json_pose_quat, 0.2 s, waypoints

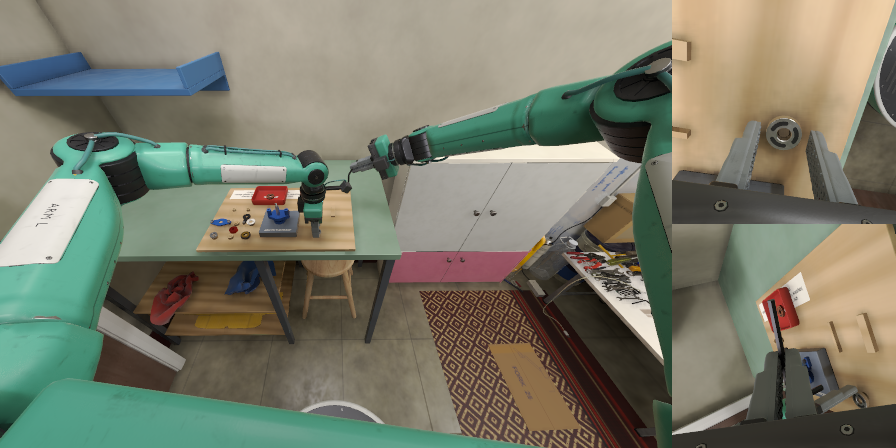R 761 19 178, 21 84 -50, -11 -48 -87, 4. L 618 125 41, 0 0 -100, -99 -12 0, 39. Camera 138 10 536, 71 8 -70, 11 -99 0
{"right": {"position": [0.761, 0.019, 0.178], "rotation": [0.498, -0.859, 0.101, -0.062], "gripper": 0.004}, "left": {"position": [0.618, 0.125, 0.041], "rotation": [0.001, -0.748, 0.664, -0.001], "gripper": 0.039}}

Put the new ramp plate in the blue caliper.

{"right": {"gripper": 0.000}, "left": {"position": [0.618, 0.124, 0.033]}}
